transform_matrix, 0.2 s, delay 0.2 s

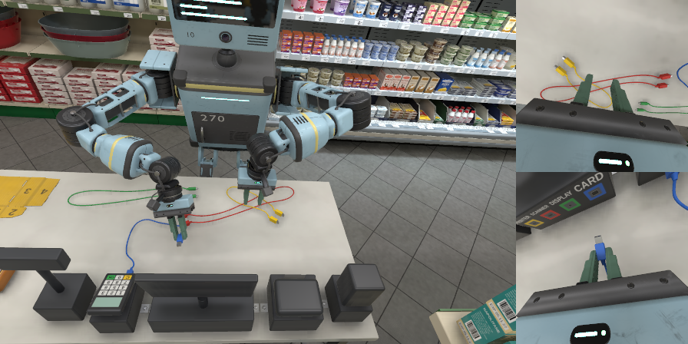R 567 -112 934, 50 21 -84, 0 -97 -24, 15. L 474 107 1001, 0 -4 -100, 3 -100 4, 34. Base. Camera 1047 46 1665, -73 8 -68, 3 100 9
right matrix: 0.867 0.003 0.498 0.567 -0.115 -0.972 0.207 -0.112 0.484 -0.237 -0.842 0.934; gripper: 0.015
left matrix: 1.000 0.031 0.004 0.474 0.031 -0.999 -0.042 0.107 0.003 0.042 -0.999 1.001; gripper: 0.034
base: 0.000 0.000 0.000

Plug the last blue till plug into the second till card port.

right matrix: 0.866 0.006 0.500 0.607 -0.006 -1.000 0.021 -0.158 0.500 -0.021 -0.866 0.931; gripper: 0.000
left matrix: 0.999 0.031 0.005 0.473 0.031 -0.999 -0.010 0.111 0.004 0.010 -1.000 1.002
